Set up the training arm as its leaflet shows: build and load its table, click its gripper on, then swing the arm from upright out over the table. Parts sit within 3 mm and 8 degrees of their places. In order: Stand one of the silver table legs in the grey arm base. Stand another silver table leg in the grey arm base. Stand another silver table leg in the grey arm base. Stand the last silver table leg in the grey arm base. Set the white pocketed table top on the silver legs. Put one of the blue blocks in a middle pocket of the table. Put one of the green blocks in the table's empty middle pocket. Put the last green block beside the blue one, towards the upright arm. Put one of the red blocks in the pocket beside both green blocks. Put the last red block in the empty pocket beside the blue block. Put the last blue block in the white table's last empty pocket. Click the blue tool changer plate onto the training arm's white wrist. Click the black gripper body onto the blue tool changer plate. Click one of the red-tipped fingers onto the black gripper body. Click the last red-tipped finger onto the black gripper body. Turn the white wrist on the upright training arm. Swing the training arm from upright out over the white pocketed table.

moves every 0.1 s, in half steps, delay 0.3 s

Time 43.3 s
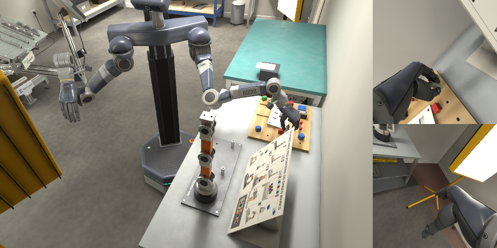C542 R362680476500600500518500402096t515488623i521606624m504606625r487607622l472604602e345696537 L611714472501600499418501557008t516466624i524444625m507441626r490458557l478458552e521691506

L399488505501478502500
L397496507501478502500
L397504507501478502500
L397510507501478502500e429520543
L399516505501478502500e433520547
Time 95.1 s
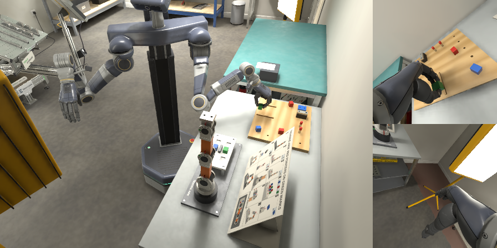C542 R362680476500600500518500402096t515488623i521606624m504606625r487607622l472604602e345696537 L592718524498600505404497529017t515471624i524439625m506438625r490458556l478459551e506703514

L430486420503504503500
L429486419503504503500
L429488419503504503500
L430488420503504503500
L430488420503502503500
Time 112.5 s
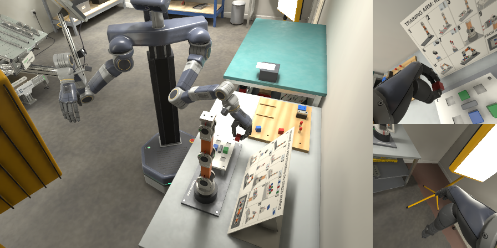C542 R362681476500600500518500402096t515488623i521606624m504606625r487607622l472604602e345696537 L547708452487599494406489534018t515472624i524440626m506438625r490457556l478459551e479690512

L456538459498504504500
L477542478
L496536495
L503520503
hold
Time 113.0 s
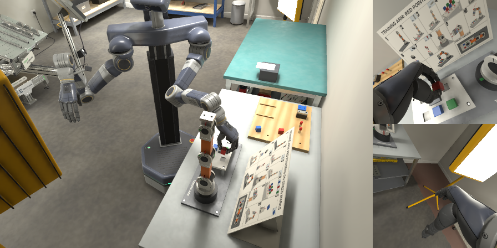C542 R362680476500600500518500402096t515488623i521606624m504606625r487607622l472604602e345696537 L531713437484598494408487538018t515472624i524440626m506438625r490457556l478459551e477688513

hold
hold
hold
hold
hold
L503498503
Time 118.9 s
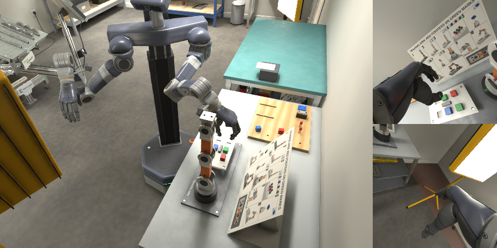C542 R362680476500600500518500402096t515488623i521606624m504606625r487607622l472604602e345694536 L531686436501600498405502531035t515479625i523428626m507428625r490460566l478461560e476674507

R503448503e496452495 L501450502e503452497
R503452503e497454497 L501454502e502454499
R501456502e500458497 L500458503e502458499
R500458503e502460499 L501458504e502458499
R501460504e501462502 L503460503e500458500
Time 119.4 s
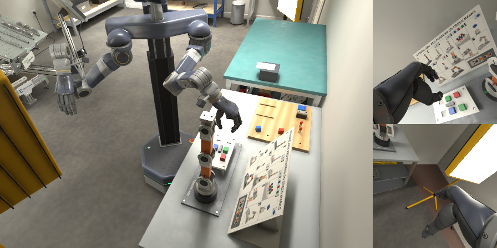C542 R362668476500600500518500402096t515488623i521606624m504606625r487607622l472604602e345684536 L531674436501600498405502531035t515479625i523428626m507428625r490460566l478461560e477664506

R503460503e501462502 L503460503e500460500
R503458503e502460499 L503458503e502460499
R503458503e502460499 L503458503e502460499
R503458503e500460500 L501460502e502458499
R501458502e500460500 L501460502e500460500
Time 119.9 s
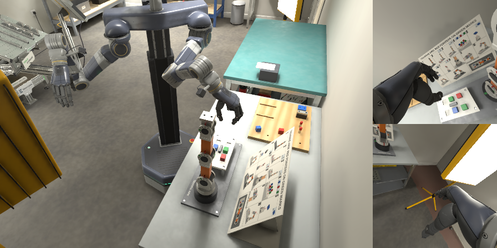C542 R362656476500600500518500402096t515488623i521606624m504606625r487607622l472604602e345671536 L531662436501600498405502531035t515479625i523428626m507428625r490460566l478461560e476650506

R501464502e503464500 L503464503e500462500
R503476503e507476505 L501476504e500472503
R503488503
hold
hold
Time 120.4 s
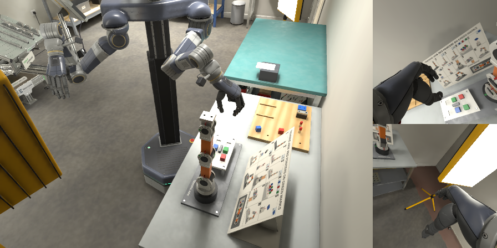C542 R362646476500600500518500402096t515488623i521606624m504606625r487607622l472604602e345661537 L531652436501600498405502531035t515479625i523428626m507428625r490460566l478461560e476640507

hold
L503496503
L505498503t500503500i500496500m500496500
L513506510500506500500t500505500i500495500m500495500
L525518518502512499500
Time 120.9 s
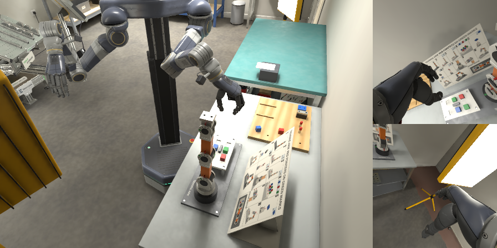C542 R362645476500600500518500402096t515488623i521606624m504606625r487607622l472604602e345661537 L531651436501600498405502531035t515479625i523428626m507428625r490460566l478461560e476640507

L541532528506520498500
L555542535506528498500
R503498503 L565550542506532498500
L571554545507534496500
L569556547506536495500e520540512
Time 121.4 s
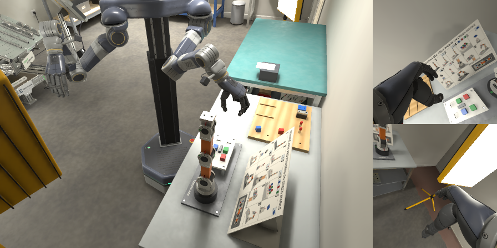C542 R362645476500600500518500402096t515488623i521606624m504606625r487607622l472604602e345661537 L539658441503600501410502544045t515483625i524423626m507423625r490460566l478461560e478647509

L569556547506536495500e522536511
L569556547508536494500
L569556547506536492500
L569556547505536493500
L569556547505536493500
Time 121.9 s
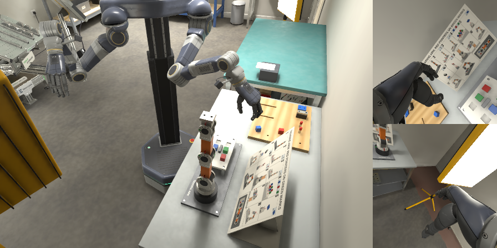C542 R362645476500600500518500402096t515488623i521606624m504606625r487607622l472604602e345661537 L556672452507600505428501569045t515483625i524423626m507423625r490460566l478461560e482656512

L569554547505536493500
L569556547505536493500
L569556547504536492500e553526511
L569556547502538490500e554522513
L569556547501538492500e560522513
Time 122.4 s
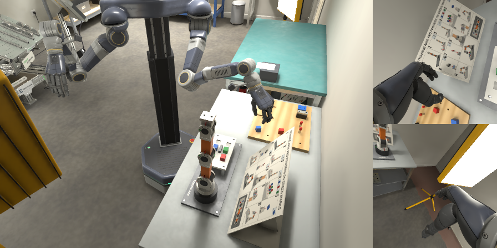C542 R362645476500600500518500402096t515488623i521606624m504606625r487607622l472604602e345661537 L575687464516599507455501589045t515483625i524423626m507423625r490460566l478461560e494667515

L569558550502536493500e564520515
L569558550501536492500e565516516
L569556547501536492500e568510517
L568556548501536492500e571506517
L568554548500536490500e572500519
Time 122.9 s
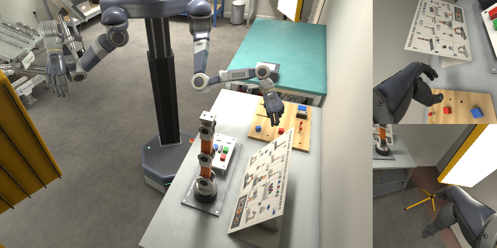C542 R362645476500600500518500402096t515488623i521606624m504606625r487607622l472604602e345661537 L594703477525597503488500599045t515483625i524423626m507423625r490460566l478461560e510673518

L565554545498532491500
L554552538496528493500
L534544526498520494500
L516532513500510497500
L505518506
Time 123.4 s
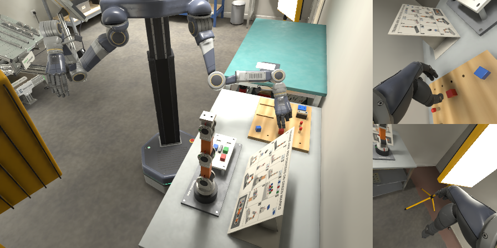C542 R362645476500600500518500402096t515488623i521606624m504606625r487607622l472604602e345661537 L613718488531595493521500598045t515483625i524423626m507423625r490460566l478461560e529674524

hold
hold
hold
hold
hold
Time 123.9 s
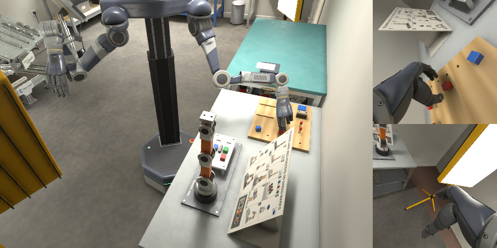C542 R362645476500600500518500402096t515488623i521606624m504606625r487607622l472604602e345661537 L616724491533594491527500596045t515483625i524423626m507423625r490460566l478461560e536674527

hold
L500498500
hold
L498500501
L498500501
hold
L500500503t500494500i500505500m500504500
L498510504t500493500i500506500m500505500
L497524505i500506500m500505500
L498532504t500495500i500506500m500505500
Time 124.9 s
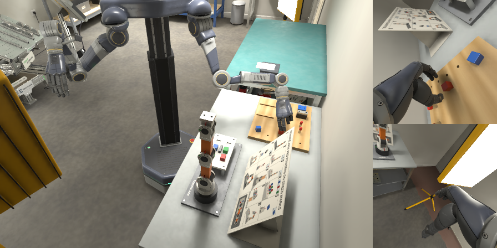C542 R362645476500600500518500402096t515488623i521606624m504606625r487607622l472604602e345661537 L616724490533594491527500596045t515483625i524423626m507423625r490460566l478461560e535674527

L500534503t500496500i500506500m500505500
L498528501t500496500i500506500m500505500
L498520501t500495500i500507500m500505500
L501510502t500495500i500507500m500505500
Lt500495500i500507500m500505500
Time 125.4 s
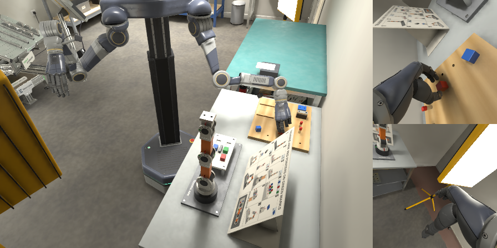C542 R362645476500600500518500402096t515488623i521606624m504606625r487607622l472604602e345661537 L616731491533594491527500596028t515475625i524432626m507431625r490460566l478461560e535676528

Lt500500499i500501499m500505500
Lt500497499i500504499m500501500
Lt501491498i499505498m500502499r500500499l501499499
Lt501486497i499507498m500503498r500500497l501500497
Lt502485496i499508497m499505497
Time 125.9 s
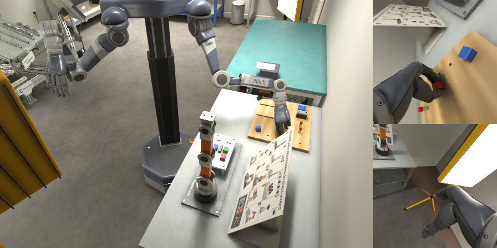C542 R362645476500600500518500402096t515488623i521606624m504606625r487607622l472604602e345661537 L616734491533594491527500596019t515472625i524439626m507437626r490460566l478461560e535676529

Li499508498r500500497l501500497
Lr500500497l501499497
hold
Lm500505498r500500497l500500498
Li498508497r500499497l500500498
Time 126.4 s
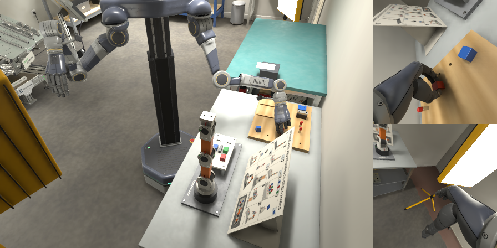C542 R362645476500600500518500402096t515488623i521606624m504606625r487607622l472604602e345661537 L616734491533594491527500596017t515471624i525439626m506438625r490460563l479461556e535676529

L500496503
L498482501
L496466501r500499498l500499498e491494486
L479450494500490500500
L457440486501480502500
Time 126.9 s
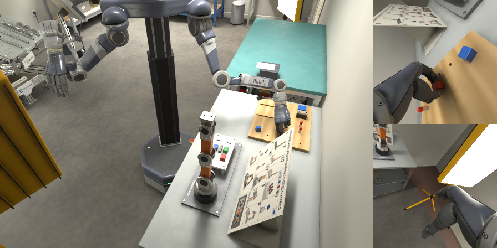C542 R362645476500600500518500402096t515488623i521606624m504606625r487607622l472604602e345661537 L615733491533594491527500596017t515471624i524439626m506438625r490459558l479460553e535676529

L438444481504472502500t502487497r500499499l500499499
L428452479504466502500
L425458478503464503500e412514503
L427462477503464503500e417506503
L427466477504464505500
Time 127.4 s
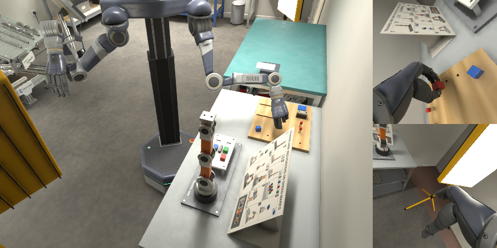C542 R362645476500600500518500402096t515488623i521606624m504606625r487607622l472604602e345661537 L605720488533594498511498599017t515471624i524439626m506438625r490458556l478459551e518679526

L427466477504464505500
L427468477501464504500
L427472477501464504500e434490505
L428480479502464506500
L427488477502464506500
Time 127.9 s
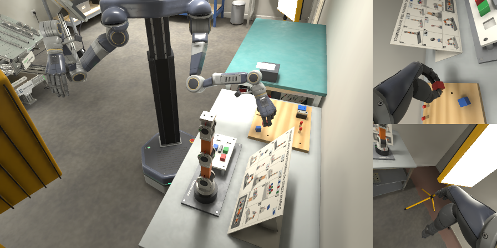C542 R362645476500600500518500402096t515488623i521606624m504606625r487607622l472604602e345661537 L585710481529595511477496597017t515471625i524439626m506438625r490458556l478459551e497681529

L427498477501464504500
L428504479501464504500
L428510479502464506500e453478505
L430512477502464506500e456476500
L430514477501464504500e463480502
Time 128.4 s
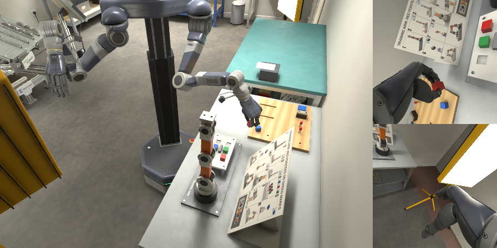C542 R362645476500600500518500402096t515488623i521606624m504606625r487607622l472604602e345661537 L566706476521596519449494586017t515471625i524439626m506438625r490458556l478459551e484678531

L428516479499464506500e468482503
L428516479499464506500e472480500
L430518480498464504500e476480496
L435520481498466504500
L443522484498470504500
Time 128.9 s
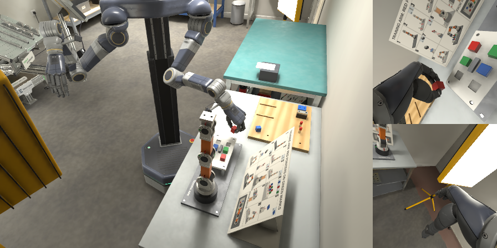C542 R362645476500600500518500402096t515488623i521606624m504606625r487607622l472604602e345661537 L546710470509596525424490564017t515471625i524439626m506438625r490458556l478459551e473673533

L463522489500480503500
L481522495500490503500
L494514499
L500506503
hold
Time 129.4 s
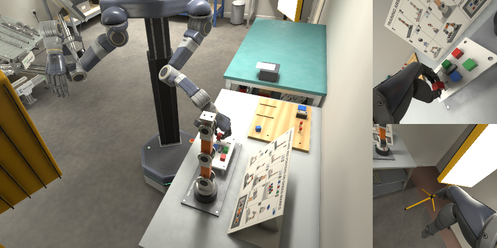C542 R362645476500600500518500402096t515488623i521606624m504606625r487607622l472604602e345661537 L529715464499597525409489541017t515471625i524439626m506438625r490458556l478459551e469669532

hold
hold
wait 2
L503498503
hold
L503500503
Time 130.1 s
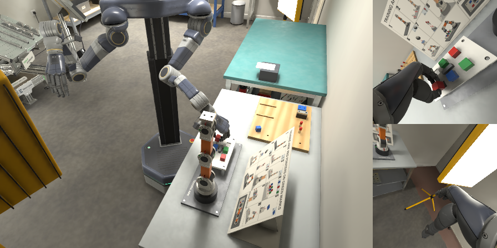C542 R362645476500600500518500402096t515488623i521606624m504606625r487607622l472604602e345661537 L528717464498597525409488539017t515471625i524439626m506438625r490458556l478459551e469669532

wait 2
L504502499500492500500
L506504498500484500500
L504504499498488501500
L503504500
L501506502
L503508503
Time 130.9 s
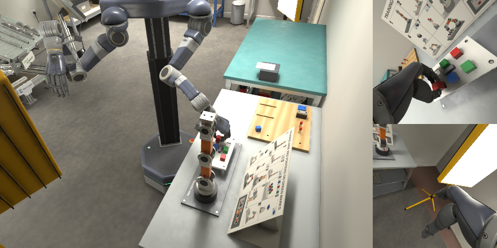C542 R362645476500600500518500402096t515488623i521606624m504606625r487607622l472604602e345661537 L529718464496597525406488533017t515471625i524439626m506438625r490458556l478459551e470669530

L507506505
L509502505
L508502504
L503506503500500497500
L498508501504500489500
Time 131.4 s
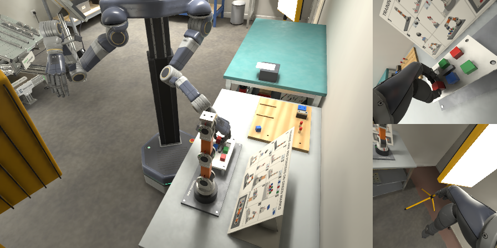C542 R362645476500600500518500402096t515488623i521606624m504606625r487607622l472604602e345661537 L529720464496597524406488532017t515471625i524439626m506438625r490458556l478459551e471669530

L494506499508500481500
L492504499509500480500
L492504499509500482500
L497502500504500489500
hold
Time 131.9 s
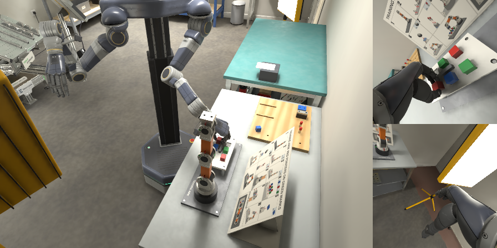C542 R362645476500600500518500402096t515488623i521606624m504606625r487607622l472604602e345661537 L529722464507595529405497532017t515471625i524439626m506438625r490458556l478459551e472671531

hold
Lt502490497i499506498m500503499r500499500
L501498502t501496499i500502499m500501499
Lt500501500i500499500m500499500r500501500
Lt500502500i500498500m500498500r500501500
Lt500503500i500497500m500497500
Lt500504500i500496500m500496500
Lt500506500i500490500m500493500r500500503l500500503
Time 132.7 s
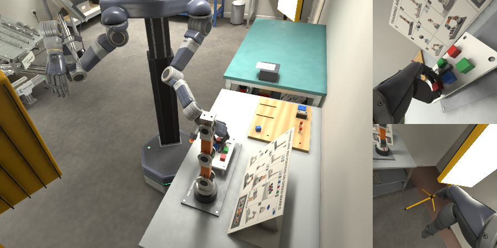C542 R362645476500600500518500402096t515488623i521606624m504606625r487607622l472604602e345661537 L528722464511594531405501532019t515472625i524438626m506437625r490457556l478459551e472671531

L500494503t500503500i500493500m500496500r500501504l500501503
L500478503t500507500i500490500m500491501r500501508l501502506e491488495
L508462506500504500500l500501504
L527450517497514503500m500494500l500500503
L543448527494524502500t501502500r499500502l500500502
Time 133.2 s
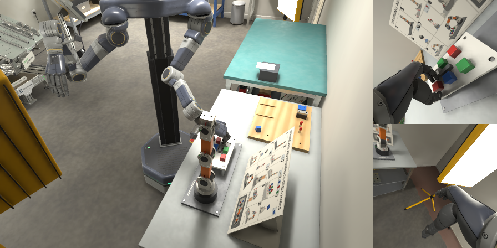C542 R362645476500600500518500402096t515488623i521606624m504606625r487607622l472604602e345661537 L528721464511594531405501532034t514478625i524429626m506430625r491459560l478459553e471670531

L555456535493532504500
L560466539492536506500
L563472539492536506500r500500501l500500501e508520522
L562476537491536505500
L562482537492536506500
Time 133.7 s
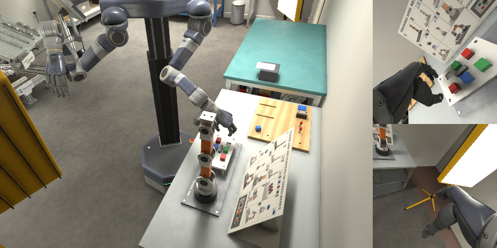C542 R362645476500600500518500402096t515488623i521606624m504606625r487607622l472604602e345661537 L538709469514596524413500550045t515483625i524423626m506423625r490460565l478460558e470674538

L563488539492536506500
L563498539494536508500l501501501
L564508538494536508500
L564518538494536508500
L562526537495536509500e561518486
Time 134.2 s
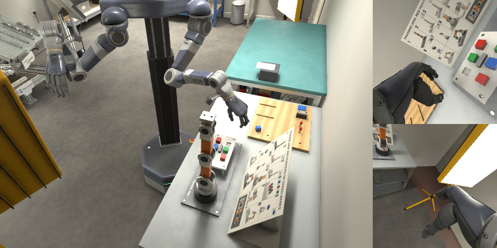C542 R362645476500600500518500402096t515488623i521606624m504606625r487607622l472604602e345661537 L553704478515598513432500574045t515483625i524423626m506423625r490460566l478460559e475679540

L562532537495538509500e563510479
L563538536495538509500
L563540536496536511500
L562542535498534510500
L558540533496532508500
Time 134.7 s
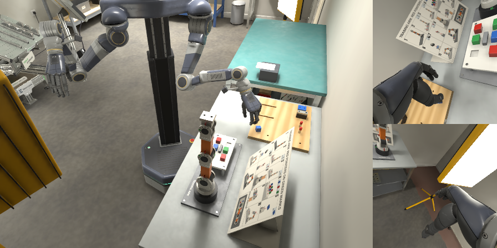C542 R362645476500600500518500402096t515488623i521606624m504606625r487607622l472604602e345661537 L570710487509599504461500592045t515483625i524423626m506423625r490460566l479461560e492684537

L550538529498528507500
L532534520498518504500
L517528512500508503500
L507514505500504500500
hold
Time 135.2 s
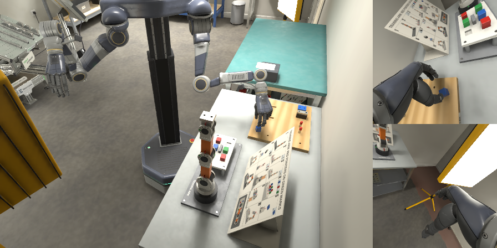C542 R362645476500600500518500402096t515488623i521606624m504606625r487607622l472604602e345661537 L586722496500600500493500600045t515483625i524423626m506423625r490460566l479461560e514683531

L500500503
hold
hold
L500510503t500498500i500503500m500502500
L498524501500498500500t500495500i500507500m500505500e494500499
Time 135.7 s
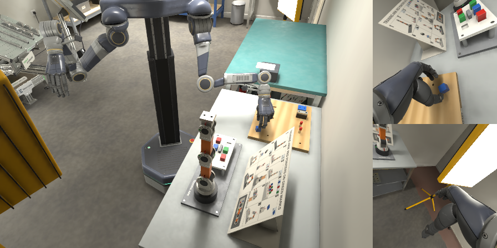C542 R362645476500600500518500402096t515488623i521606624m504606625r487607622l472604602e345661537 L587725497500600500496500600045t515483625i524423626m506423625r490460566l479461560e515683531

L498534501t500494500
L500534500t500495500i500507500m500505500
L501528502t500495500i500507500m500505500
L501520504t500495500i500507500m500505500
L500510503t500495500i500507500m500505500
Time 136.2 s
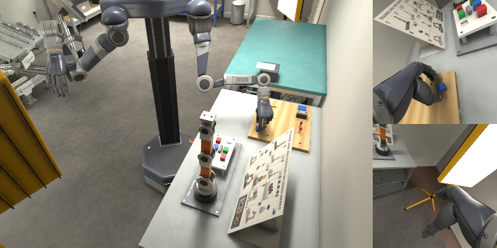C542 R362645476500600500518500402096t515488623i521606624m504606625r487607622l472604602e345661537 L587730497500600500495500600035t515479625i524430626m506427625r490460566l479461560e515683532

Lt500495499i500507499m500505500
Lt500495499i500507499m500505500
Lt500499500i499502500m500505500
Lm500505500
Lt500497499i499503499m500501499
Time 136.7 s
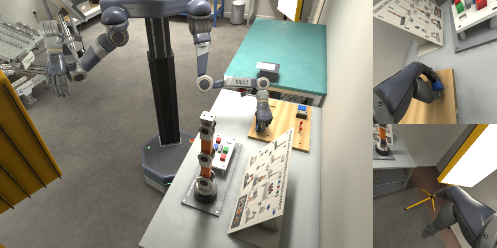C542 R362645476500600500518500402096t515488623i521606624m504606625r487607622l472604602e345661537 L587734497500600500495500600021t515473625i525439626m506435625r490460566l479461560e514684533

Lt500492498i499505498m500501499r500500499l500500499
Lt501487497i499507498m500502499r500500497l500500497
Lt501487497i499507498m500504499l501500497
Lt502487497i499508498m499505498r500500497
Lr500500497l501499497
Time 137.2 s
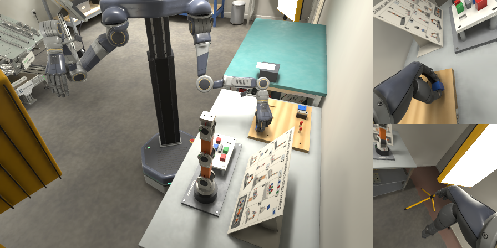C542 R362645476500600500518500402096t515488623i521606624m504606625r487607622l472604602e345661537 L587734497500600500495500600019t514473624i524440626m506437625r490460566l479461559e514684533

hold
L501496502m500505498r500500497
L501484502r500500497l500500498
L498468501
L488448492501492502500r500499497l500500498
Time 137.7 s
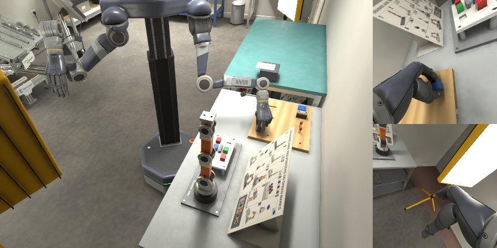C542 R362645476500600500518500402096t515488623i521606624m504606625r487607622l472604602e345661537 L587734497500600500495500600018t514472624i524441626m506438625r490460562l479460555e514684533

L474436480503482503500
L462438472503472503500e453494487
L454446466504466505500r500499499l500499499
L453450461502466506500
L453454461502466506500
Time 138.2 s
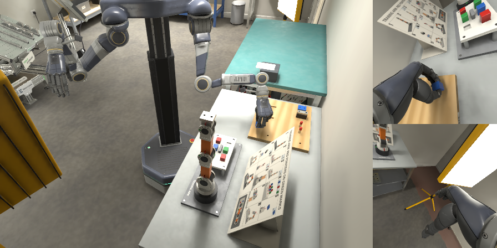C542 R362645476500600500518500402096t515488623i521606624m504606625r487607622l472604602e345661537 L584723494499600501489499599018t514472624i524441626m506438625r490459558l479460552e511683532

L454460463502466506500r499499499l500499499
L454464463502466506500
L452474464502464506500e447480492
L451486462502464506500e445478496
L452496464501466504500e450482502
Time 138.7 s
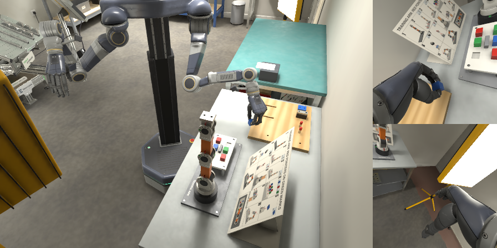C542 R362645476500600500518500402096t515488623i521606624m504606625r487607622l472604602e345661537 L570709483494600502455495589018t514472624i524441626m506438625r490458556l478459551e494680529

L454504463501466504500
L454512463499466506500
L452516464499466506500
L452520464499466506500
L452522464499466506500
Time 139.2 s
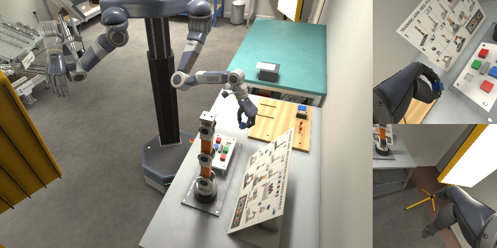C542 R362645476500600500518500402096t515488623i521606624m504606625r487607622l472604602e345661537 L557707473489599501431492572018t514472624i524441626m506438625r490458556l478458551e483676529

L457524466499468506500
L463524471498472504500
L476524483498482504500
L489524493498490501500e494496499
L497516500
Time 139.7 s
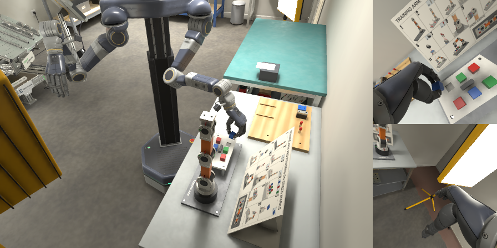C542 R362645476500600500518500402096t515488623i521606624m504606625r487607622l472604602e345661537 L544713463484599496413488547018t514472624i524441626m506438625r490458556l478458551e474672531

hold
hold
hold
hold
L506502501500486500500
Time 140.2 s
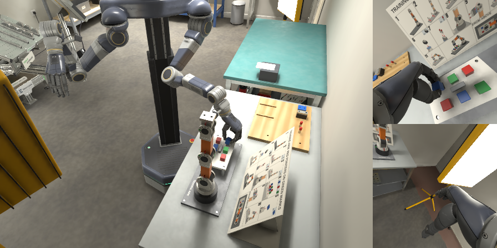C542 R362645476500600500518500402096t515488623i521606624m504606625r487607622l472604602e345661537 L540718460484598494409488539018t514472624i524441626m506438625r490458556l478458551e472671531

L507504499501476502500
L502504499501482502500
L501504502
L503506503
L503508503
L507506505
